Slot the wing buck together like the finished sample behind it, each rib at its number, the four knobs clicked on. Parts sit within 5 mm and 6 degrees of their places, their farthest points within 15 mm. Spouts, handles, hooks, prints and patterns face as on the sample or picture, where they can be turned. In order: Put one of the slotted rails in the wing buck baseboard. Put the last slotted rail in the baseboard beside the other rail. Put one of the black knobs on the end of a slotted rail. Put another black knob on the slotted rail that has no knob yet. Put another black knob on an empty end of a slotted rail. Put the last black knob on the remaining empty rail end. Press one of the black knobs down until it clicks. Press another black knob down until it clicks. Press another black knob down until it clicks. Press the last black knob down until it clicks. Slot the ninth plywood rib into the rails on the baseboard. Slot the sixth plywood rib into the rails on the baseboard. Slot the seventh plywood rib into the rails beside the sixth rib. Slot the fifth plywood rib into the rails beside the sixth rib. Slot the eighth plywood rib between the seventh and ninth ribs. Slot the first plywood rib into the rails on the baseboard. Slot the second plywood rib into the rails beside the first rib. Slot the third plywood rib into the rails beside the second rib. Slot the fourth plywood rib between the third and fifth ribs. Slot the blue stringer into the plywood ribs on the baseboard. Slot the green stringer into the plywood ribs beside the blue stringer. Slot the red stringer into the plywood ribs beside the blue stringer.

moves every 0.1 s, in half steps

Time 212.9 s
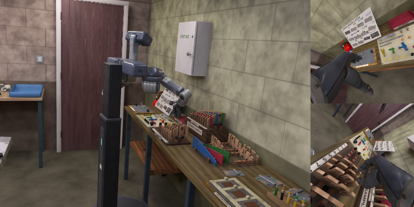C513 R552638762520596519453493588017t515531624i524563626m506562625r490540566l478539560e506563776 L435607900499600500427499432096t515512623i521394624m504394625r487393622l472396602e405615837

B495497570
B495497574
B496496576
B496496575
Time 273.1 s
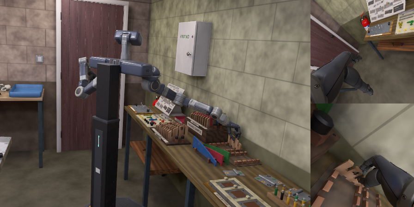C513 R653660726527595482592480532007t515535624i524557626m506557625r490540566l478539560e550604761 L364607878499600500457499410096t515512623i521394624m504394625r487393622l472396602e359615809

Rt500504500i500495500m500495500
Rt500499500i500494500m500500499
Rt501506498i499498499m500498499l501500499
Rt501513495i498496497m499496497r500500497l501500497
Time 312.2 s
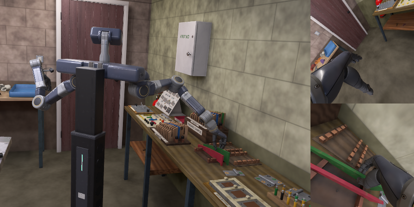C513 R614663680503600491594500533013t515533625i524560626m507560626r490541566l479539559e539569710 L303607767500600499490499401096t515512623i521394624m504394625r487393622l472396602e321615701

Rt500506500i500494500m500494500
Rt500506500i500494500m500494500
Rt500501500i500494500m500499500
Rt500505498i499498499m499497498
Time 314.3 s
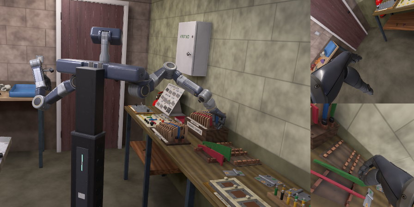C513 R609630688504599490594500533000t516544623i523553624m506552623r490542556l478541551e524547718 L303607767499600499490499401096t515512623i521394624m504394625r487393622l472396602e321615701

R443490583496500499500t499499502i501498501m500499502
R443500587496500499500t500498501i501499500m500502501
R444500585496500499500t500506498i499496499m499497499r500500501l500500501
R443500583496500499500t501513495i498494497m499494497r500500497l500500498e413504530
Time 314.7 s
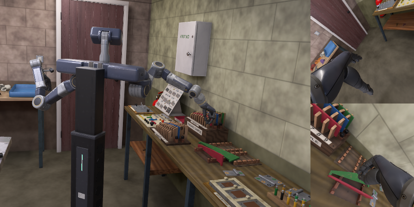C513 R597628708505599486594500533000t515542624i524552625m506552625r490540566l479539559e504549729 L302607768499600499490499401096t515512623i521394624m504394625r487393622l472396602e321615701

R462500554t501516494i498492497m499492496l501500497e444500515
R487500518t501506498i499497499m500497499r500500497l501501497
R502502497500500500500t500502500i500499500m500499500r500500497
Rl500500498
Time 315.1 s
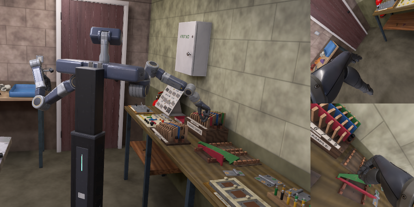C513 R591628715505599485594500533000t515544624i524552625m506551625r490540562l479540556e497549731 L302607768500600499490499401096t515512623i521394624m504394625r487393622l472396602e321615701

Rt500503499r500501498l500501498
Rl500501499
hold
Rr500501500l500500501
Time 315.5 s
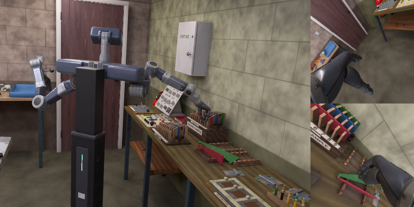C513 R592629715505599485594500533000t515543624i524552626m506551625r490541560l479541554e497549731 L302607767500600499490499401096t515512623i521394624m504394625r487393622l472396602e321615701

hold
hold
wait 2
R502478494t500499500i500501500m501501500r500500501
R506464489501498498500t500485502i501514502m501516502r500500502l500500502
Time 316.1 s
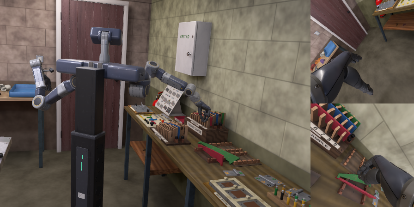C513 R592627715505599485594500533000t515543624i524552626m506551625r490541560l478540555e497549731 L302607768500600499490499401096t515512623i521394624m504394625r487393622l472396602e321615701

R522494471508494496500t500469501i501528501m501526501r500499505l501498503e527510498
R537536453513488492500t500466500i500531500m500528500r500499505l501499503e564536495
R546558442516486489500i499522498m499523498r500499503l501499503
R546562442517486490500r500500502l500500502
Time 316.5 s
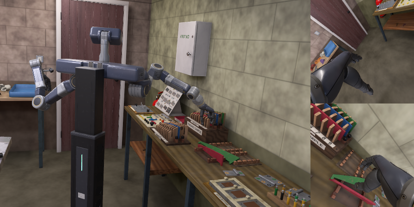C513 R599631707511599494591492540058t515510625i525584626m507581626r490540565l479539558e508554729 L302607767500600499490499401096t515512623i521394624m504394625r487393622l472396602e321615701

R545560443516484492500
R543558445514484491500e590560460
R542560444517486490500e587560450
R542560444517486490500e583564442
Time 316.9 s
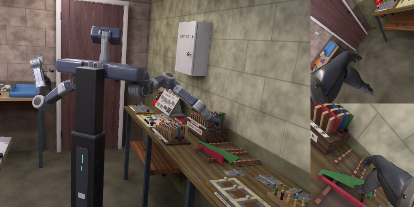C513 R608645695517598507585481548066t515506625i524587625m506588625r490540566l479539560e527567721 L302607767500600499490499401096t515512623i521394624m504394625r487393622l472396602e321615701

R542560444516486492500e575560433
R541560445516486495500e569560424
R538556449516488495500e559558421
R533550455514490495500e546550425
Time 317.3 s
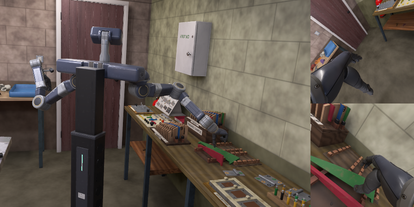C513 R618658684521596521579471554066t515506625i524587625m506588625r490540566l479539560e543581704 L303607767500600499490499401096t515512623i521394624m504394625r487393622l472396602e321615701

R522542471508494496500e528538446
R508532486504496498500e513526470
R502514497e507508488
Re501502498
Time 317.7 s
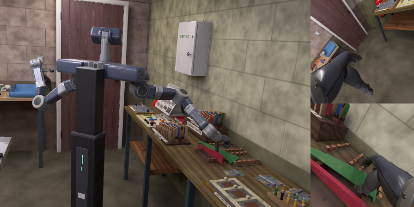C513 R621665681521594525576468556066t515506625i524587625m506588625r490540566l479539560e547586696 L303607767499600499490499401096t515512623i521394624m504394625r487393622l472396602e321615701

hold
hold
hold
R500500497
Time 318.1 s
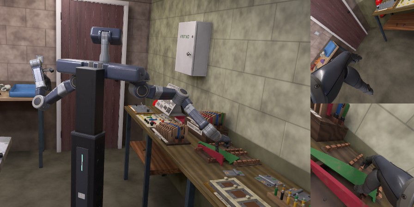C513 R621665681521594525576468556066t515506625i524587625m506588625r490540566l479539560e547587696 L303607767500600499490499401096t515512623i521394624m504394625r487393622l472396602e321615701

hold
hold
R500510500
R502522504501502498500
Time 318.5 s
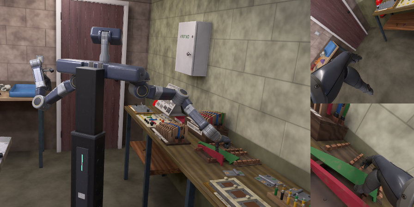C513 R621666681521594525577468556066t515506625i524587625m506588625r490540566l479539560e547587696 L303607767500600499490499401096t515512623i521394624m504394625r487393622l472396602e321615701

R504526505
R504522505
R503520502
R503516502
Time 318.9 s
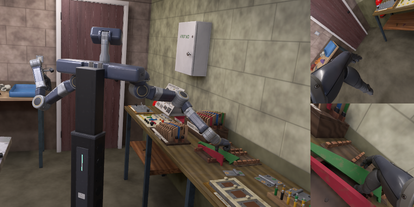C513 R622672682522594525577467555066t515506625i524587625m506588625r490540566l479539560e546591695 L303607767500600499490499401096t515512623i521394624m504394625r487393622l472396602e321615701

R502508501
hold
hold
Rt500505500i500495500m500496500
Rm500495500
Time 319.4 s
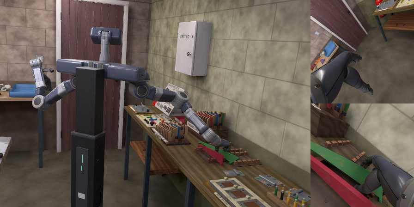C513 R622672683522594525577467555065t515507625i524586625m506587625r490540566l479539560e546592695 L303607767500600499490499401096t515512623i521394624m504394625r487393622l472396602e321615701

Rt500505500i500495500
Rt500504500i500495500m500495500
Rt500504500i500495500m500495500
Rt500504500i500495500m500499500
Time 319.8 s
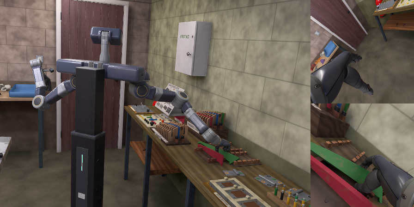C513 R622672683522594525577467555054t515512625i524580625m506582625r490540566l479539560e546592695 L303607767500600499490499401096t515512623i521394624m504394625r487393622l472396602e321615701

Rt500505500i499498500m500499500r500500499
Rt501514498i499495499m500495499r500500497l500501498
Rt502522496i499491499m500490498l501500497
Rt502523496i499489499m500489498r500500497l501500497
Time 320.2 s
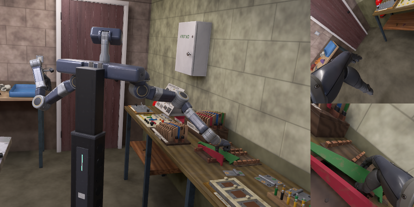C513 R622672683522594525577467555051t516515624i524580625m506582625r490540564l479539557e546592695 L303607767500600499490499401096t515512623i521394624m504394625r487393622l472396602e321615701

Rt501523496i499486499m500487498r500500497l501500497
Ri499486498r500500497
Rr500500497l500500498
Rr500500497l500500498
hold
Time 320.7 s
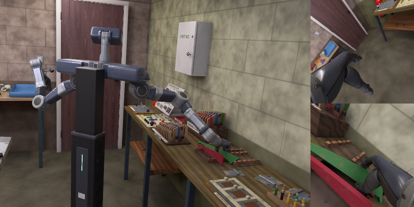C513 R622672683522594525577467555051t515514624i524578625m506580625r490540559l479539554e546592695 L303607767500600499490499401096t515512623i521394624m504394625r487393622l472396602e321615701

R498498499i499488498r500501497l500501498
R498488499e503486502
R501476498
R500470497t502524495r499501499l500501499
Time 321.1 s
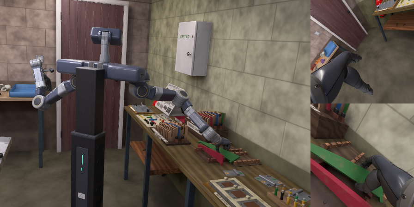C513 R622669683522594525577467555051t515514624i524579625m506581625r490541557l479540552e547589695 L303607767499600499490499401096t515512623i521394624m504394625r487393622l472396602e321615701

R498470499
R498470499
R498470499r500501499l500501499
R500472497
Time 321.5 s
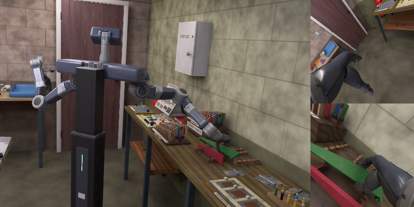C513 R622663683522594525577467555051t515514624i524578625m506580625r490542556l478542551e546586698 L303607767499600499490499401096t515512623i521394624m504394625r487393622l472396602e321615701

R501470498e502476504
R498470499
R498472499
R500474497
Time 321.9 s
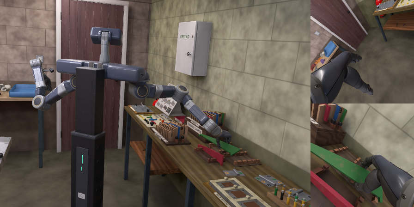C513 R622657683522594525577467555051t515514624i524578625m506580625r490542556l478542551e546582699 L303607767499600499490499401096t515512623i521394624m504394625r487393622l472396602e321615701

R501476498
R498486499
hold
hold
Rt503524496r500501500
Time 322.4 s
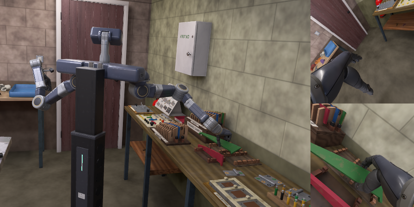C513 R622655683522594525577467555051t515514624i524578625m506580625r490542556l478542551e546580700 L303607767499600499490499401096t515512623i521394624m504394625r487393622l472396602e321615701

hold
hold
R500486497
R500472497
